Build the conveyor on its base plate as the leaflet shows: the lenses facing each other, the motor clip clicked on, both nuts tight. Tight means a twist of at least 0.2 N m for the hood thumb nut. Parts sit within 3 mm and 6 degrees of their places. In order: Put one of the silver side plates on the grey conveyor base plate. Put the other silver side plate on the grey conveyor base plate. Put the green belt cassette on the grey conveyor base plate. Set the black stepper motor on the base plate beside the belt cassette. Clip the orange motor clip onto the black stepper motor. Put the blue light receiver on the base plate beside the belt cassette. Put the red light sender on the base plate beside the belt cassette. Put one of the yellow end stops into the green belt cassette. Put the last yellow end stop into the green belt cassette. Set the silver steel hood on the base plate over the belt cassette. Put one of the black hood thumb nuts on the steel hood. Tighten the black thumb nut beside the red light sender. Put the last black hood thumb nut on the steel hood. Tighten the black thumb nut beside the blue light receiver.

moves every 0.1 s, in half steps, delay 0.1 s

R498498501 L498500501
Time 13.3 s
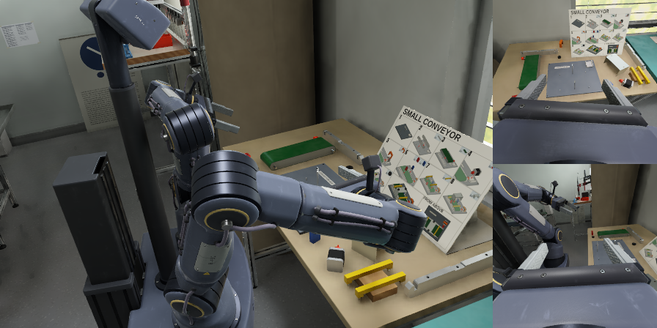C528 R526611442455507589589505544110e484572373 L479612536585550518517508402110e460580454

R498494501 L498494501
R498480501e500482500 L498482501e500482500
R497464502e500464500 L498464501e500464500
R497450502e498454501 L497452502e500454500
R498448501e496456500 L497448502e500456500
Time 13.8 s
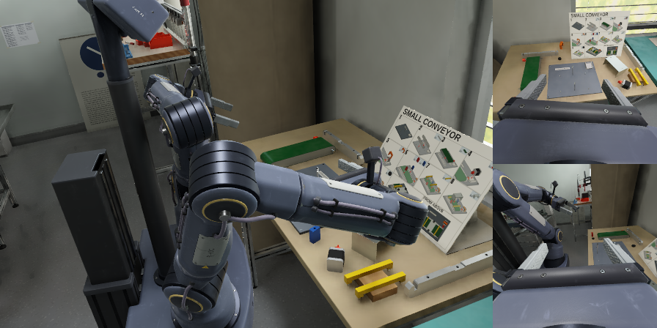C528 R526604442455507589589505544110e484565373 L479606536585550518517508402110e460574453

R498450501e498456501 L498450501e500458500
R498458501e500458500 L498456501e500458500
R497460502e500460500 L498460501e500458500
R497466502e503460498 L497468502e498458501
R498482501e506472499 L497484502e500470500
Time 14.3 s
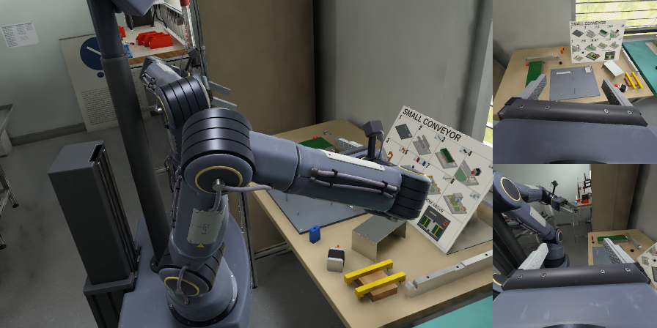C528 R526593442455507589589505544110e483556373 L479595536585550518516508402110e460565453

R498496501 L498496501
hold
hold
hold
hold
B501504501
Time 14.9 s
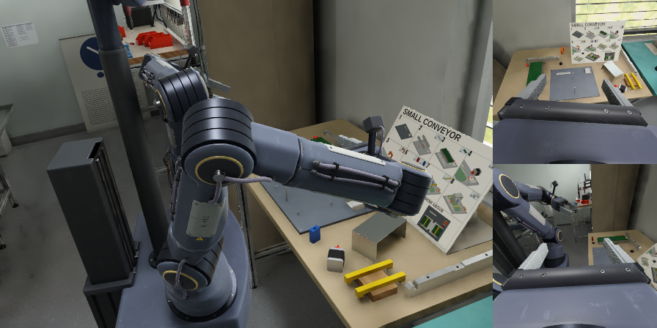C528 R526592442455507589589505544110e484553373 L479594536585550518517508402110e460562454

B502512503
B504522506
B506532509
B507540512
B508549514
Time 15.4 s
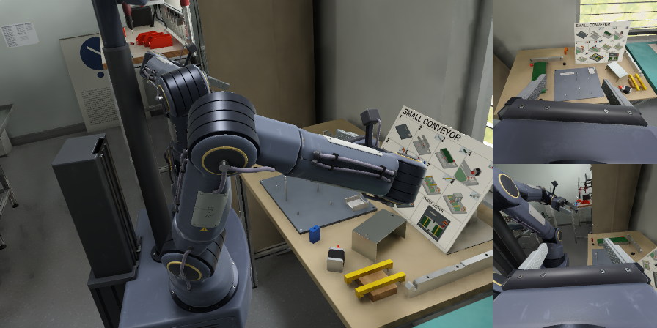C528 R526592451454507588589505546110e486553382 L478594545584550520518508402110e460561463

B509555516
B511560518
B511565519
B512568519
B512570520
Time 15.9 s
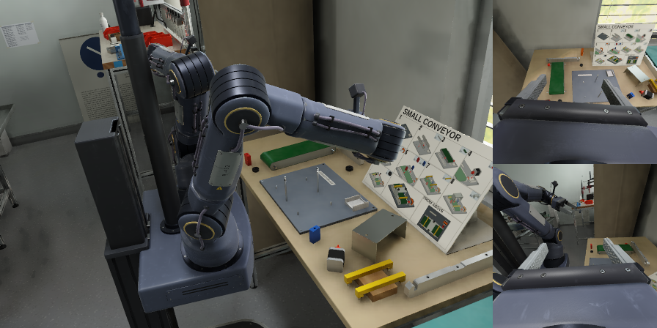C528 R527592487449507586586505551110e491553416 L474594577583550525524508403110e460561494

B511569520
B511568520
B511562518
B510557516
B509552515
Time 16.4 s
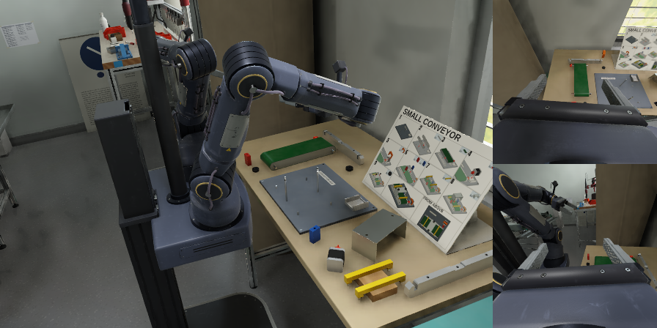C528 R525592531443507582582505557110e495553456 L466594617581550530531507405110e458562532

B508544513
B507537511
B505527508
B503517505
B501507502
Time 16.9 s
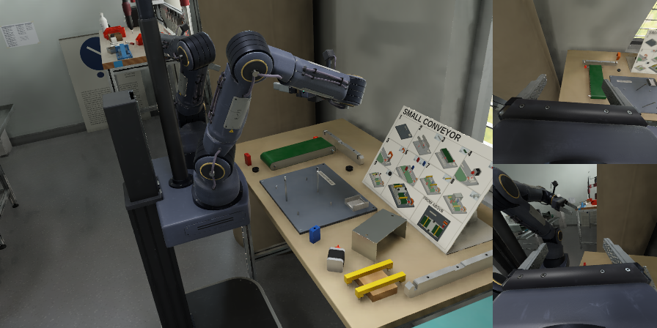C528 R523592557439507579579505561110e495553481 L459594640580550534535508407110e456562555

hold
hold
hold
hold
R510516515496502500460
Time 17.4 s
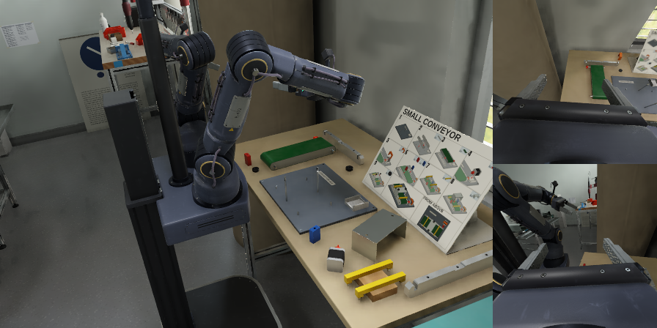C528 R523592558439507579579505561110e495553483 L459594641580550534535508407110e455562557

R525538529492504498460
R539558544486506497460
R548570555483508496460
R554578560481510496460
R554578560481510496460
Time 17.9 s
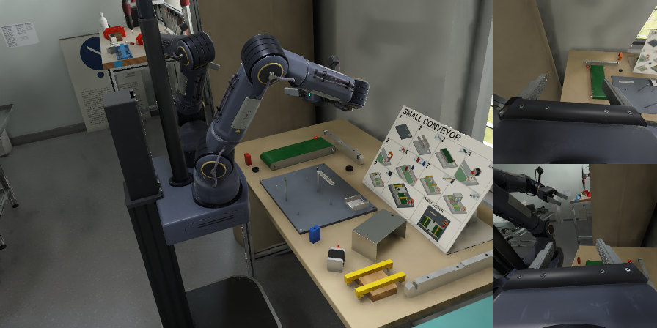C528 R531604567442515580581509557076e505557486 L459594641580550534535508407110e455562557

R554580560481510493466
R553580559481510493500
R553580559481510493500
R556578559482508490500
R556578559484508489500
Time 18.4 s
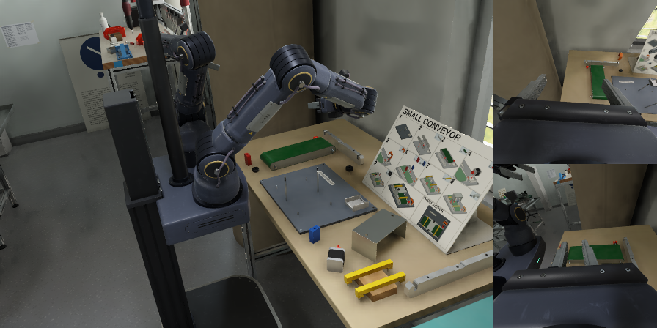C528 R547627584450533580587514548027e524569499 L459594642579550534535508407110e455562557

R555578558483510487500
R555580558483510487500
R555578558483508487500
R556580559483508487500
R558578558483508485500
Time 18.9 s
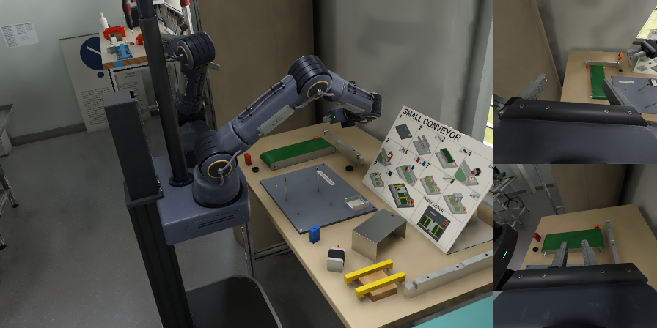C528 R561647598459548577590512541027e533578511 L459594642579550534535508407110e455562557

R557578557485508483500
R556578555485506483500
R556576555485506483500
R552568553488506484500
R540556541489506486500
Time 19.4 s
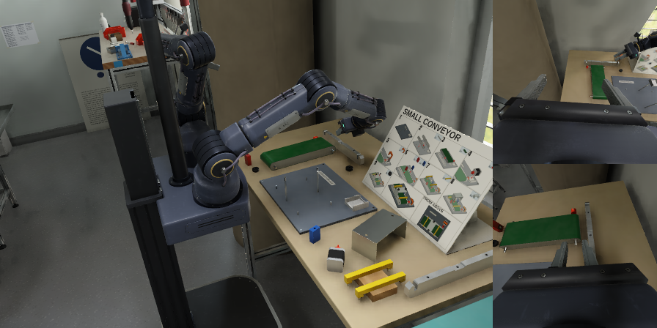C528 R576668613470564571594505535027e539593530 L459594642579550534535508407110e455562557

R526536526494504490500
R513516513
hold
R500498500499500498500
hold
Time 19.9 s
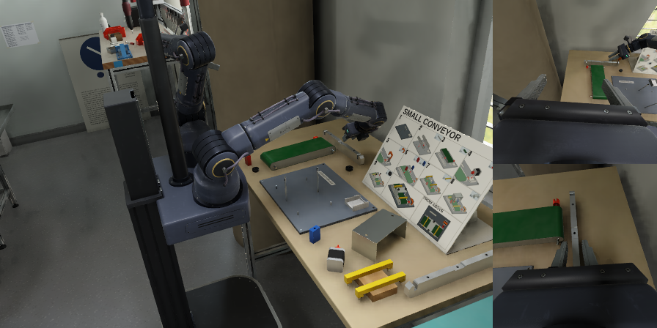C528 R583677620476569568595500533027e540602538 L459594642580550534535508407110e455562557

hold
hold
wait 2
R496496498
hold
hold
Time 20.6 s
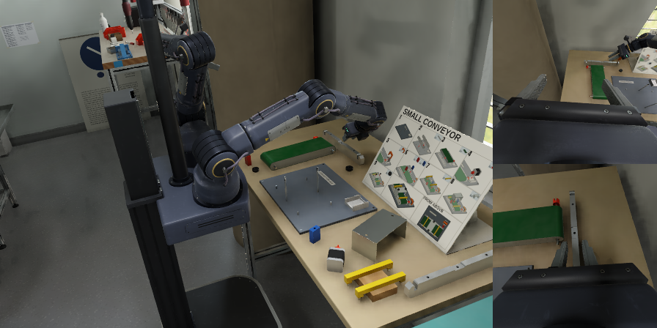C528 R583677620477570568595500533027e540602538 L459594642580550534535508407110e455562557

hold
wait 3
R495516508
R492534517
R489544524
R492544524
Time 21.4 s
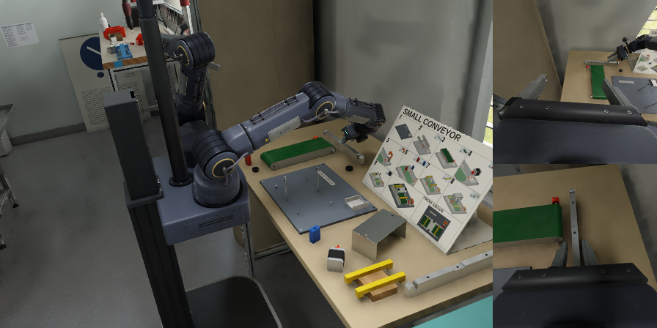C528 R582680622477570568595500533027e540604540 L459594642580550534535508407110e455562557

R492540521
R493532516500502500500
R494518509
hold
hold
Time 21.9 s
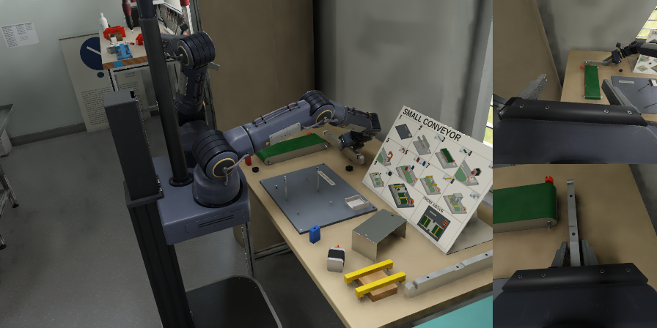C528 R581690627477570568595500532027e540612544 L459594642579550534535508407110e455562557

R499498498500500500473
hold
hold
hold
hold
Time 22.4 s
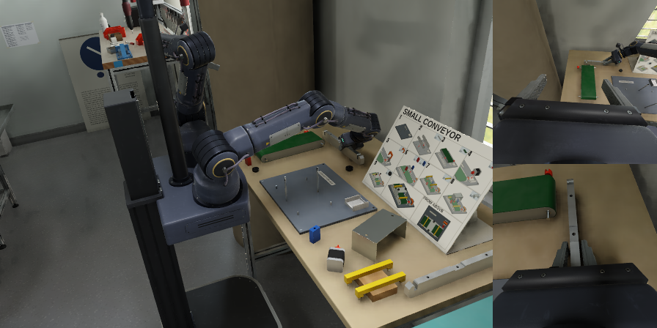C528 R581690627477570568595500532016e540612544 L459594642580550534535508407110e455562557

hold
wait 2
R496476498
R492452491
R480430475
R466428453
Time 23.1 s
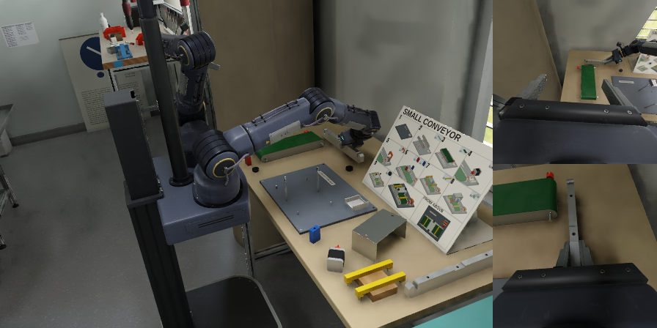C528 R580684625477570567595500532016e539603541 L459594642579550534535508407110e455562557

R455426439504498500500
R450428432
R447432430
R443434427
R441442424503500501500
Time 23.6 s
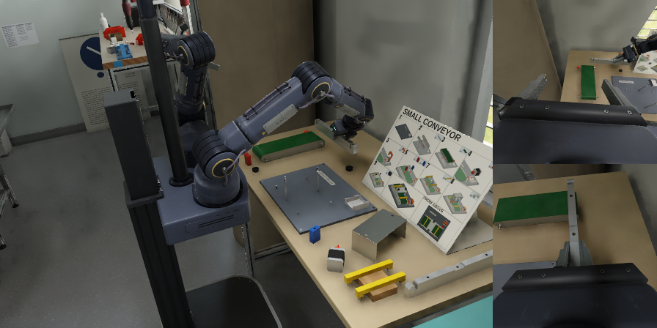C528 R569668610477569568595499532016e534583526 L459594642580550534535508407110e455562557

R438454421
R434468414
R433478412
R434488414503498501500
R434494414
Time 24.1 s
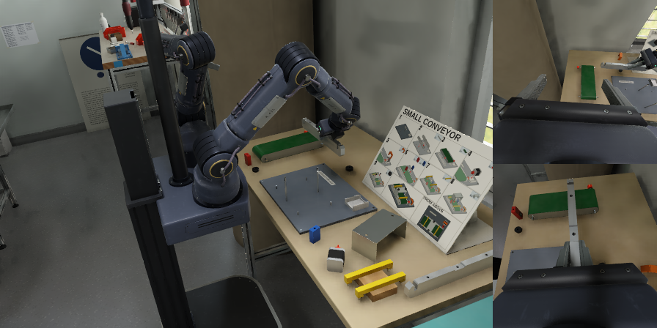C528 R553658589478569569595499532016e523566507 L459594642580550534535508407110e455562557

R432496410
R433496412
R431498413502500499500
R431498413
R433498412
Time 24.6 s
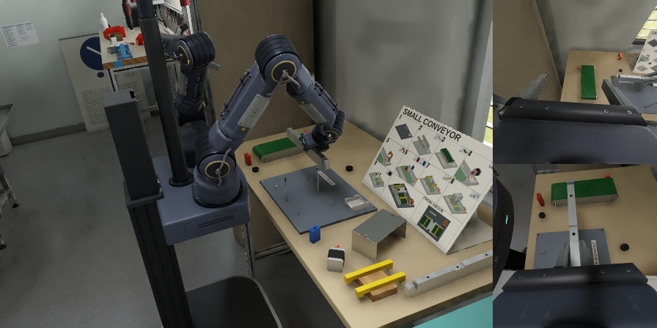C528 R535658566478568570595498532016e510558492 L459594642580550534535508407110e455562557

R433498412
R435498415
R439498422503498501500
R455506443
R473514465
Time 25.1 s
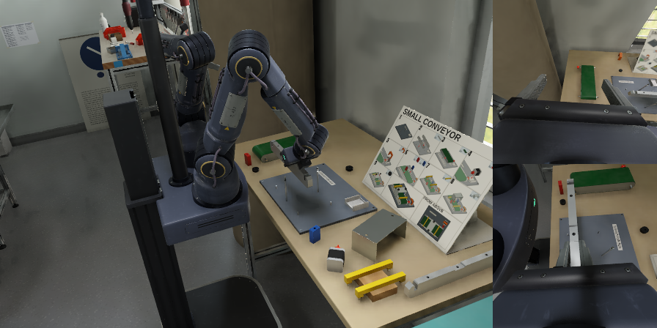C528 R519658543478568570595497532016e494552483 L459594641580550534535508407110e455562557

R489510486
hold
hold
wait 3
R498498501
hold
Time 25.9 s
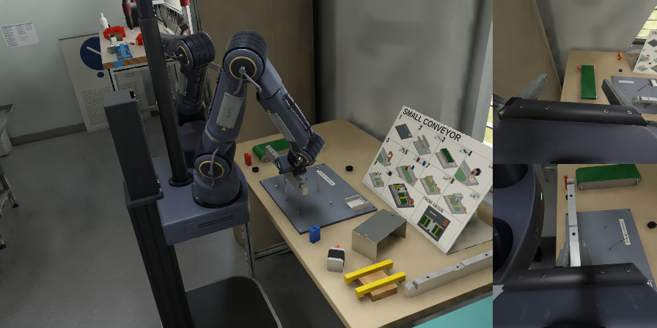C528 R515660539478568570594497533016e493552482 L459594641580550534535508407110e455562557

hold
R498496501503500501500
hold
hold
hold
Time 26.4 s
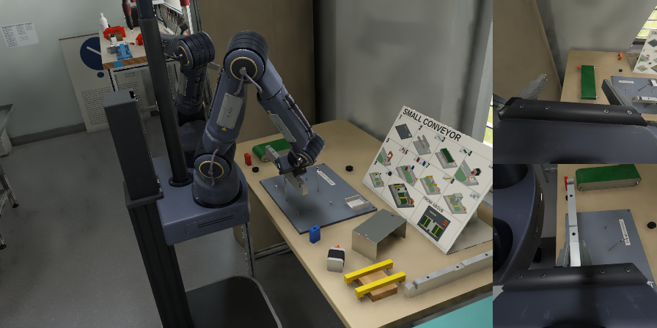C528 R515660539478567571594497533016e494553482 L459594641580550534535508407110e455562557

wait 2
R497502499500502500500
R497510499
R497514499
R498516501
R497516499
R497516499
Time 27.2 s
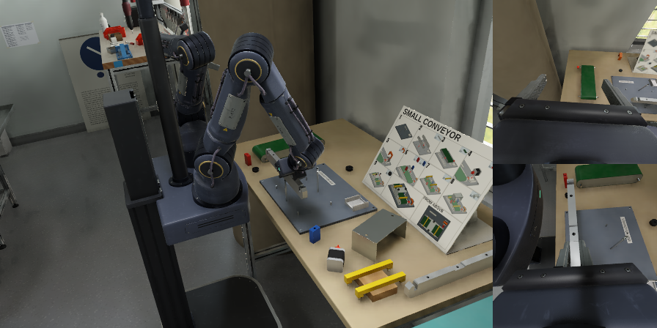C528 R515664539478567571595497532016e497554481 L459594641580550534535508407110e455562557

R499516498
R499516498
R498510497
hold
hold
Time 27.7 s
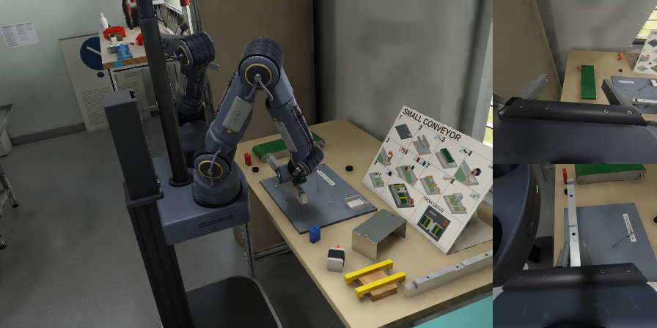C528 R515668539478567571595497532016e502557480 L459594642579550534535508407110e455562557

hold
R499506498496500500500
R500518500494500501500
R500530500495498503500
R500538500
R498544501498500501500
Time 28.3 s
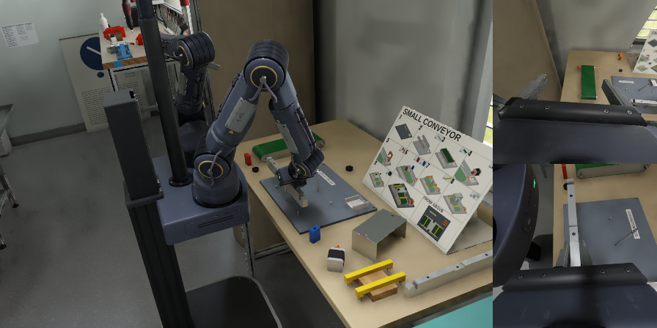C528 R515672539477569569595499532016e506559481 L459594642580550534535508407110e455562557

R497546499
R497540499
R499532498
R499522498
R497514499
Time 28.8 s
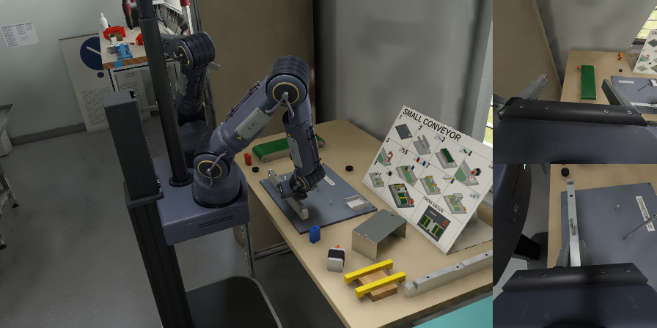C528 R515684539477569568595500532016e517569479 L459594641580550534535508407110e455562557

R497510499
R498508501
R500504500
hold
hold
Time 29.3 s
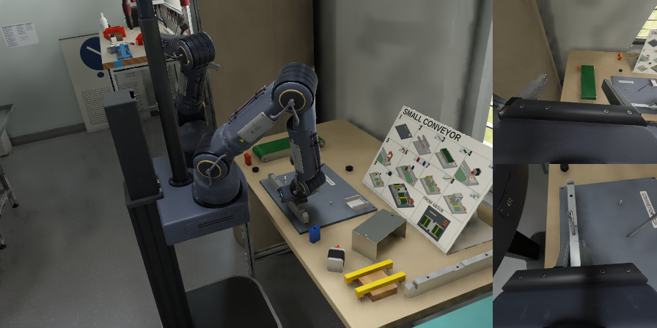C528 R515687539477569568595500532016e519572478 L459594641580550534535508407110e455562557

R498502501499500498511
hold
hold
hold
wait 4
R500478493
